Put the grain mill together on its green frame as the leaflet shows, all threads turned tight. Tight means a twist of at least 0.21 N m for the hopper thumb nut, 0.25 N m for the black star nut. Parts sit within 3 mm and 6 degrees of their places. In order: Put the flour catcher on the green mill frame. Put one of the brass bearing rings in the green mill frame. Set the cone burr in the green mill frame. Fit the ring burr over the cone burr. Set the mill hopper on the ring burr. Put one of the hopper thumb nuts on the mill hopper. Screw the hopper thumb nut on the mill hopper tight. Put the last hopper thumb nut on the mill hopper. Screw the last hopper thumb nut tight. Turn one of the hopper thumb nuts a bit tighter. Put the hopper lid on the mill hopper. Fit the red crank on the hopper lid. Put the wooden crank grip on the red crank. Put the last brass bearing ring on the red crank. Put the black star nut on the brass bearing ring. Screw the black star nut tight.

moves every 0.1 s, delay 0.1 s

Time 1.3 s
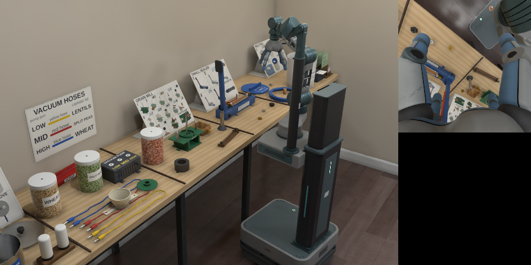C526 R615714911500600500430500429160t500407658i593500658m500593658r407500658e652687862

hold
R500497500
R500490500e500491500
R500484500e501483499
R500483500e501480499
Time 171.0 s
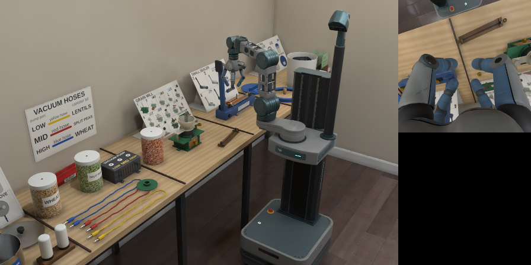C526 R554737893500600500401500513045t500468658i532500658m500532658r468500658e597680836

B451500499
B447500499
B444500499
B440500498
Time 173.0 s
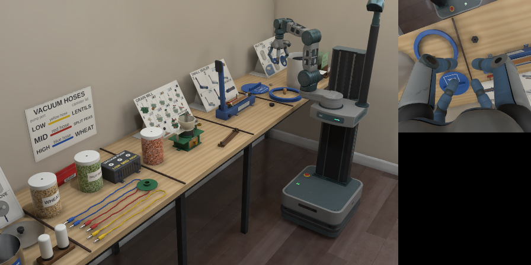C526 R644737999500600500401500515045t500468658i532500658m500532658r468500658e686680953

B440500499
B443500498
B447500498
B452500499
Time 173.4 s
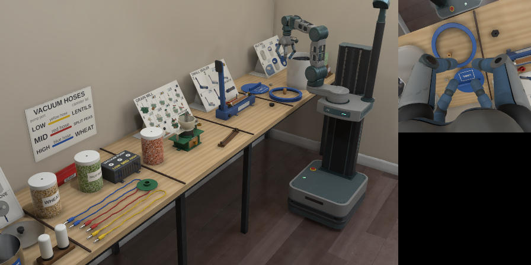C526 R660737999500600500401500516045t500468658i532500658m500532658r468500658e701680973

B456500499
B460500499
B464500499
B469500499
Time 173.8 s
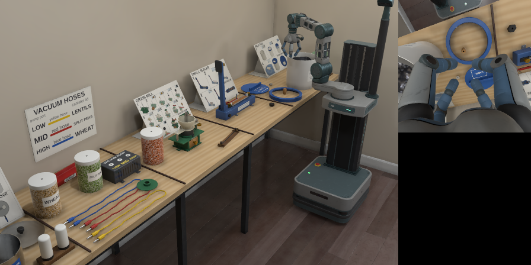C526 R672737999500600500401500516045t500468658i532500658m500532658r468500658e713680987

B474500500
B479500500
B484500500
B490500500
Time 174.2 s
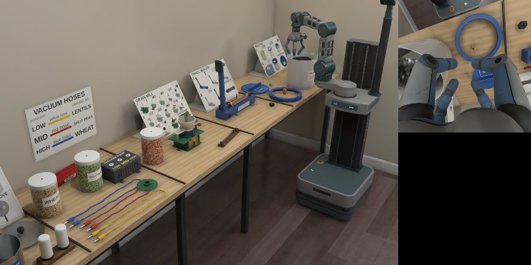C526 R679737999500600500401500516045t500468658i532500658m500532658r468500658e719680995

B496500500
hold
hold
hold
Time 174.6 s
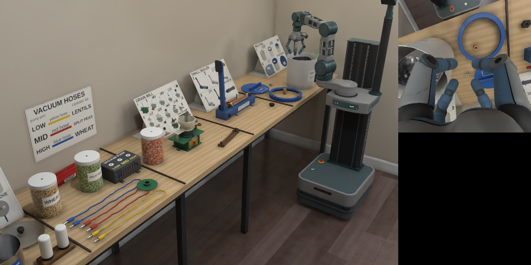C526 R680737999500600500401500516045t500468658i532500658m500532658r468500658e719680996

R490508512
R478516524
R468523535
R464526540
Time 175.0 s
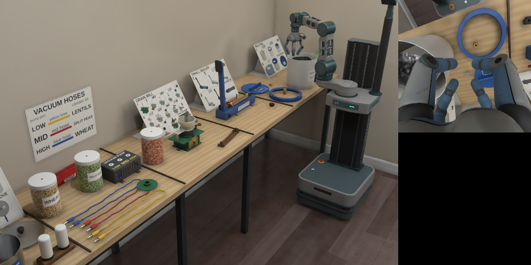C526 R674741999500600500401501516045t500468658i532500658m500532658r468500658e713682999

R461528543
R460530545
R460532545
R462534543
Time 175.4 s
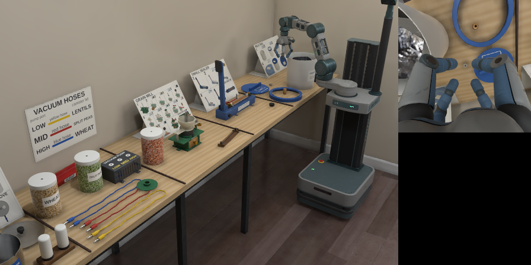C526 R658753999501600499401501516045t500468658i532500658m500532658r468500658e699693999

R469543536
R477553527
R487559515
R494559506
